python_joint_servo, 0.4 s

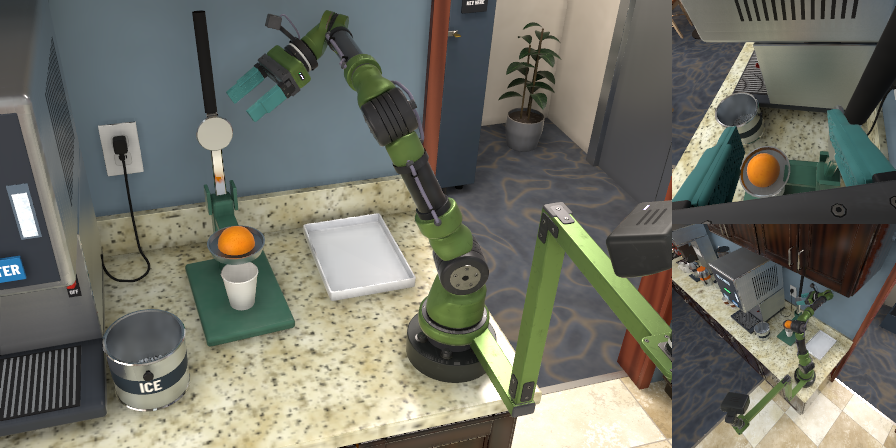R joints 10 25 -81 84 36 133 33, 322 -308 424, 84 24 -48, 29 -96 3, 74. Camera 490 976 1040, -21 -79 -57, -97 26 0
arm.servo_j([0.181, 0.436, -1.420, 1.468, 0.634, 2.315, 0.570])
arm.gripper.move(0.074)

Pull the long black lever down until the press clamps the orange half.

arm.servo_j([0.330, 0.516, -1.411, 1.428, 0.950, 2.381, 0.696])
